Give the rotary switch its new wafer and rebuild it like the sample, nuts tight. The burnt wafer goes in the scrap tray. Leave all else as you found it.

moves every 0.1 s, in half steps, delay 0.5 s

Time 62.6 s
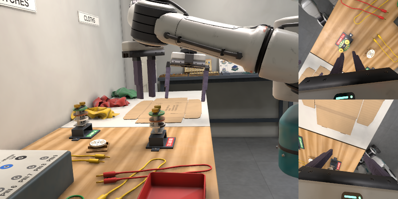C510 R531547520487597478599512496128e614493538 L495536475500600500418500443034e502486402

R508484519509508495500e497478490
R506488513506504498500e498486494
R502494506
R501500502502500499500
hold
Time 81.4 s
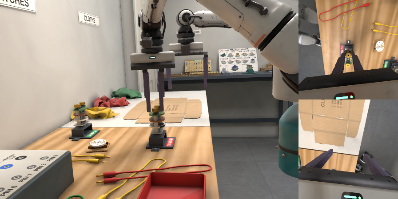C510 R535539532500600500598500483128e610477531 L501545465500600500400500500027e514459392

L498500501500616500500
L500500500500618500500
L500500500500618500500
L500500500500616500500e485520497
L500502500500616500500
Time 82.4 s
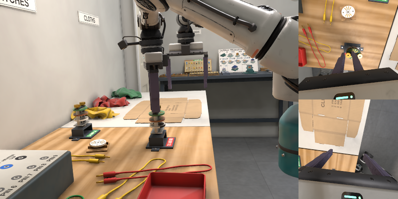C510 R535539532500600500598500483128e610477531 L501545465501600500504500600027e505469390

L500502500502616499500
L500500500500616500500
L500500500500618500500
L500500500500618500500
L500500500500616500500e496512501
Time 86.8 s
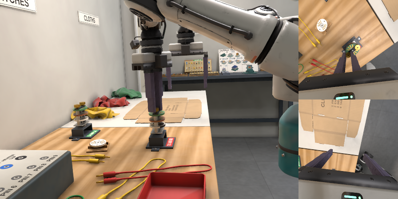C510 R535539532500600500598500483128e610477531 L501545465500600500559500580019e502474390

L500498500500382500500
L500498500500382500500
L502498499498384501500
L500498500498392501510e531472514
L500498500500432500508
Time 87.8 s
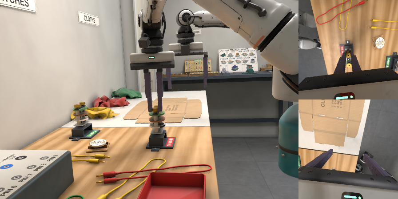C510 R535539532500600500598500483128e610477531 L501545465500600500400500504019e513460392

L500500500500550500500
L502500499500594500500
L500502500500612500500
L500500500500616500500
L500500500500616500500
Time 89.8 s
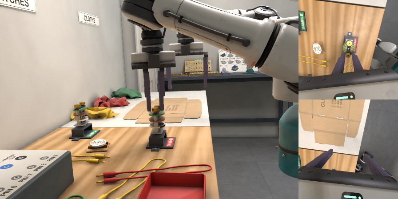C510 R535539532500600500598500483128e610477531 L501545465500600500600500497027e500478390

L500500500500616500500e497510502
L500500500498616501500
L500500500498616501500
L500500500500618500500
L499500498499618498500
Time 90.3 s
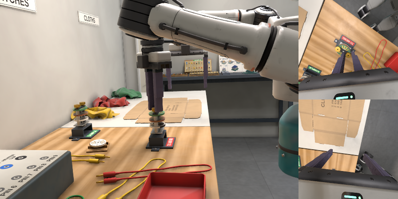C510 R535539532500600500598500483128e610477531 L502545465500600500540500408027e498483390

L500500500500608500473
L501500502500566500500
L500500500500522500500
L500500500500504500500
hold
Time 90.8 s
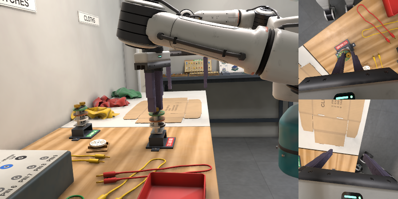C510 R535539532500600500598500483128e610477531 L502545465500600500435500424027e496487390

hold
hold
hold
L501500502500450500500e503488498
L501500502500400500500
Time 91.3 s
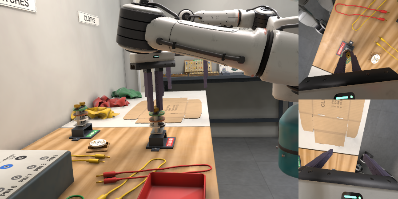C510 R535539532500600500598500483128e610477531 L501545465500600500410500456019e496489390

L501500502500384500500
L501500502500384500500
L500500500500384500500
L502500499500382500500e506480498
L502500499500382500500
L501500502500384500500
L501500502500384500500
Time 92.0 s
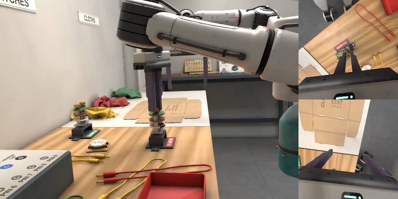C510 R535539532500600500598500483128e610477531 L501545465500600500450500413018e497487390

L502500499500382500500e508480497
L502500499500382500500
L502500499500384500500
L502500499500384500500
L503500500500384500500e511478501
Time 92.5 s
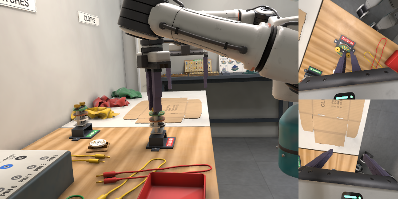C510 R535539532500600500598500483128e610477531 L501545465500600500556500417018e498482390

L503500500500384500500
L502500499500382500500
L502500499500382500500
L503500500500384500500e515474503
L503500500500384500500
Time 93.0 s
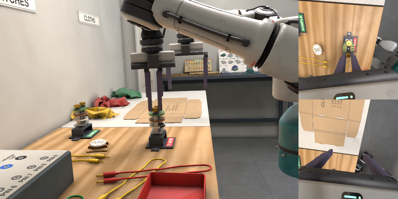C510 R535539532500600500598500483128e610477531 L501545465500600500599500515018e500477390

L503500500500384500500
L503500500500384500500
L503500500500382500500
L503500500500382500500e523472507
L503500500500384500500
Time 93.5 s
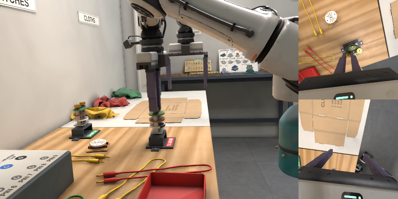C510 R535539532500600500598500483128e610477531 L501545465500600500530500595018e503471390

L503500500500384500500
L501500502502392499510e529474510
L501500502500432500509
hold
hold
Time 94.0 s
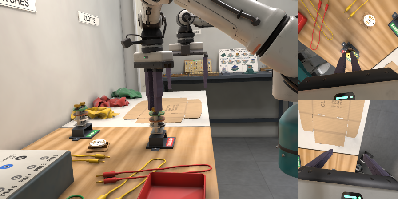C510 R535539532500600500598500483128e610477531 L501545465500600500427500568018e508464391

L500500500500508500500
L499500498500546500500
L499500498500588500500
L500500500500604500500
L500500500500606500500
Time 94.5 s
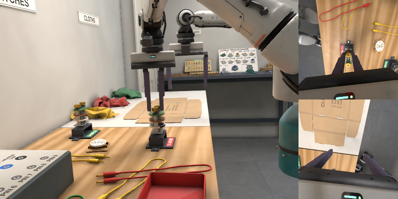C510 R535539532500600500598500483128e610477531 L502545465500600500400500500027e514459393

L500500500500608500500
L500500500500608500500
L500500500500608500500
L500500500500608500500e486518498
L500502500500608500500
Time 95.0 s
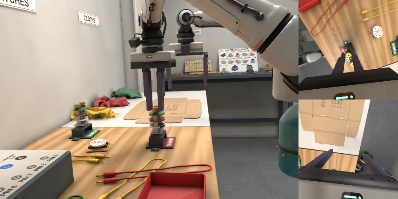C510 R535539532500600500598500483128e610477531 L502545465500600500415500552027e510463391

L500500500500606500500
L499500498500606500500
L500500500500608500500
L500502500500608500500
L500502500500608500500e493514501
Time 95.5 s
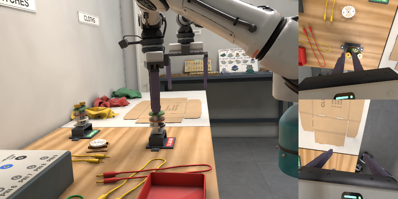C510 R535539532500600500598500483128e610477531 L502545465500600500502500600027e505469390

L500500500500608500500
L500498500500600500473
L500500500500562500500
hold
hold
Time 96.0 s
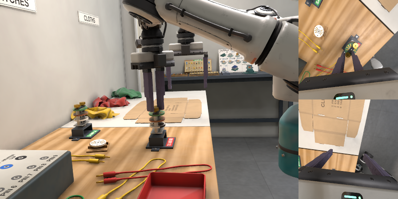C510 R535539532500600500598500483128e610477531 L502545465500600500587500550027e501476390

hold
hold
hold
hold
L502500499500454500500
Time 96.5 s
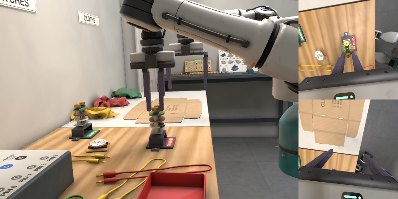C510 R535539532500600500598500483128e610477531 L501545465500600500599500483020e499479389

L502498499500408500500
L502498499499394498500
L503498500500392500500e512476503
L503498500500392500500
L503498500500392500500
L503498500500392500500
L503498500500392500500e517476502
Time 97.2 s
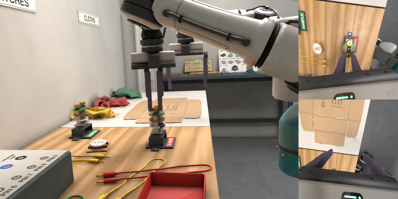C510 R535539532500600500598500483128e610477531 L501545465500600500598500518019e500477389

L503496500500392500500
L500496500500392500500
L500496500500392500500
L500496500500392500500
L500496500500394500500e523472507
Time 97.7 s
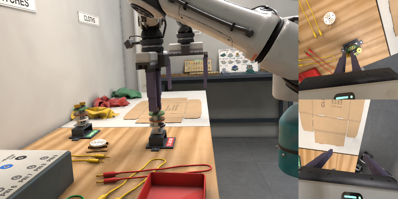C510 R535539532500600500598500483128e610477531 L501545465500600500535500594019e503472390

L500496500500394500500
L500494500500392500500
L500498500500400500500
L499500498500438500500
hold
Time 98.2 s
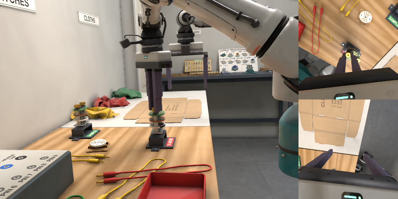C510 R535539532500600500598500483128e610477531 L502545465500600500438500578018e508466391

hold
L500500500500500500500
hold
L500498500500504500500
L500484500500524500500
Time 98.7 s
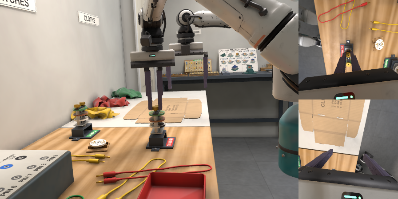C510 R535539532500600500598500483128e610477531 L502544465500600500400500502018e514459392

L497470500500548500500
L486466501500574500500
L467474500500592500500
L448494502500602500500
L436512502500604500500
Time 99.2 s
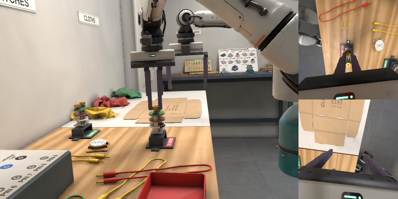C510 R535539532500600500598500483128e610477531 L501544465500600500400500504018e514459392

L437526501498606501500e476542511
L446534502500606503500e479540509
L457546503501606502500e479542506
L466558502501606502500
L472564500501606502500
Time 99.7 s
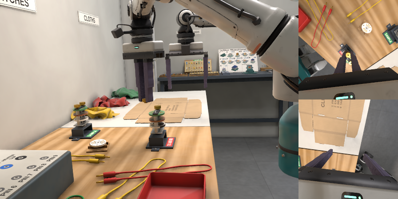C510 R535539532500600500598500483128e610477531 L493538465501600500434500575018e508465391

L476568501500606500500
L481570502500604500500
L488568501500600500500
L494554499503584500500
L497542500501564502500
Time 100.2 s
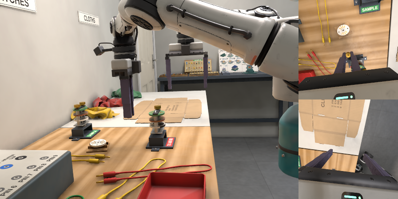C510 R535539532500600500598500483128e610477531 L480551466500600500528500596018e502477394

L500532500500548500500
L501526502500538500516
L500514500500520500500
L500504500500506500500
hold
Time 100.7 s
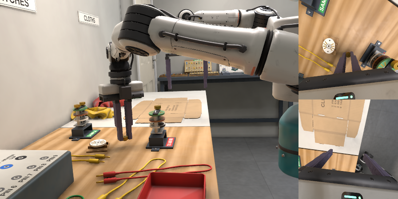C510 R535539532500600500598500483128e610477531 L476568466500600500592500538018e497490394

hold
hold
hold
hold
L500476500500532500500
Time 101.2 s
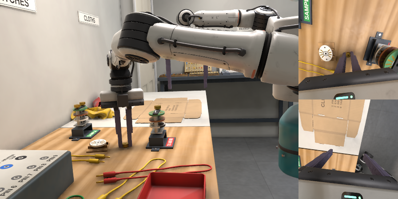C510 R535539532500600500598500483128e610477531 L476572466500600500599500516029e496494394

L500452500500564500500
L503438500500582500500e506472498
L508434504500590500500
L515434506500594500500
L518436506499594498500
L522438508500594500500
L526442510500596500500
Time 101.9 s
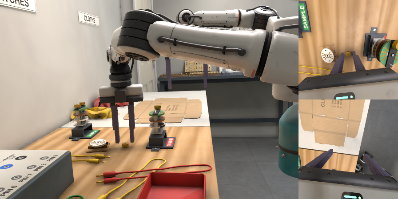C510 R535539532500600500598500483128e610477531 L476567466500600500600500492034e496492394

L533452512498596501500
L539462517500594500500
L549472520500594500500
L556480522500594500500e513488520
L560486524500594500500
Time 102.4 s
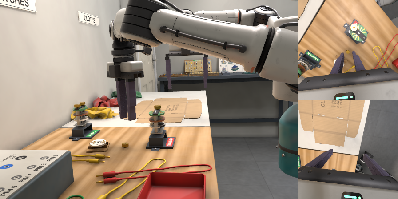C510 R535539532500600500598500483128e610477531 L481549467500600500557500418034e499485394

L560492524500594500500
L548506518500590500500
L530522512497582500500
L515526506499564498500
L505526503500542500500
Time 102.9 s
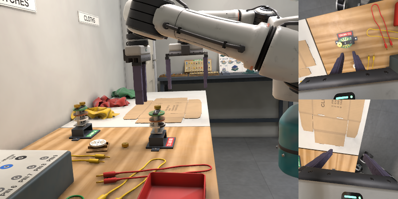C510 R535539532500600500598500483128e610477531 L493539472500600501469500405034e502482398

L500522500500530500500
L500518500500524500466
L500510500502514499500
hold
L500500500500500500500
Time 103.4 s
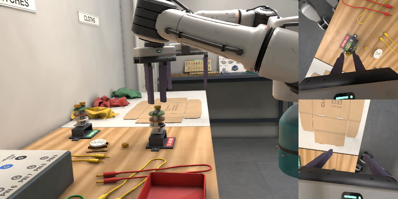C510 R535539532500600500598500483128e610477531 L504542476500600500411500455034e503485402

L500500500
hold
hold
hold
L501500502500452500500
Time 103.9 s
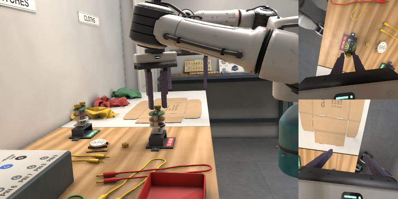C510 R535539532500600500598500483128e610477531 L504546476500600500404500472022e502487402

L501500502500406500500e506484501
L500500500500390500500
L500500500500388500500
L500500500500388500500
L500500500500388500500
L500500500500388500500
L500500500500388500500e508482501
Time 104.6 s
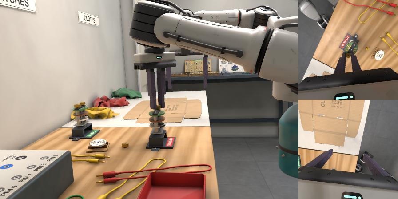C510 R535539532500600500598500483128e610477531 L503546476500600500419500441019e502486401

L500500500500388500500
L500500500500388500500
L500500500500388500500
L502500499500388500500
L502500499500388500500e510480500
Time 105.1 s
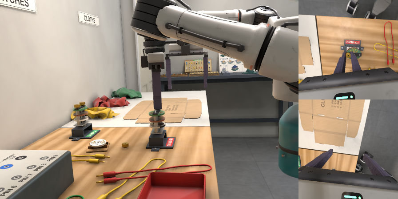C510 R535539532500600500598500483128e610477531 L504546476500600500513500401019e503483401

L502500499500388500500
L502500499500388500500
L502500499500388500500
L502500499500388500500e514478502
L502500499500388500500
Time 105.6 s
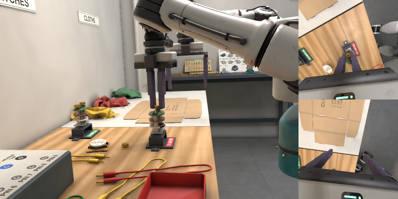C510 R535539532500600500598500483128e610477531 L503546477500600500593500464019e505478401

L502500499500388500500
L503500500500390500500
L503500500500390500500
L503500500500388500500e521476504
L503500500500388500500
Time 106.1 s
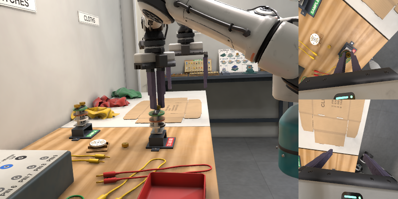C510 R535539532500600500598500483128e610477531 L503546477500600500576500565019e509473402

L503500500500388500500
L503500500500388500500e510490503
L503500500500388500500
L501500502500390500500
L501500502500398500510
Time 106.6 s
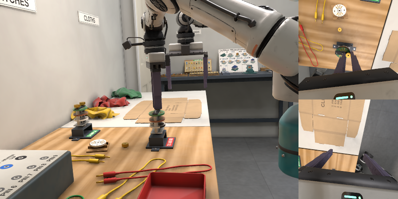C510 R535539532500600500598500483128e610477531 L503546476500600500479500598019e513468403

L501500502500436500508
L501500502500478500500
hold
hold
hold
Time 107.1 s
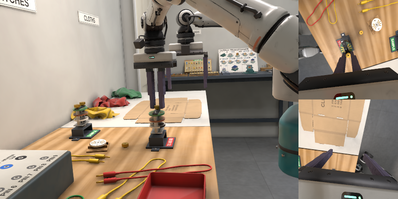C510 R535539532500600500598500483128e610477531 L503546476500600500404500529019e517464404

L499500498500508500500
L499500498500550500500
L500500500500594500500
L500500500500612500500
L500500500500616500500
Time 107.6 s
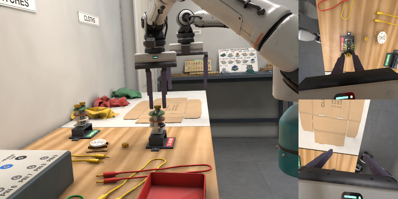C510 R535539532500600500598500483128e610477531 L504546477500600500400500500029e519462405

L500500500500618500500
L498500501500616500500
L500500500500616500500
L500500500500616500500
L500500500502616499500
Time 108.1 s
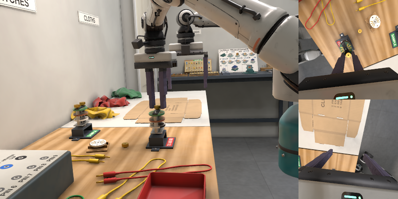C510 R535539532500600500598500483128e610477531 L504546476500600500417500556027e515465403

L500500500500618500500e489514496
L500500500500618500500
L502500499500616500500
L499502498500616500500
L500502500500616500500
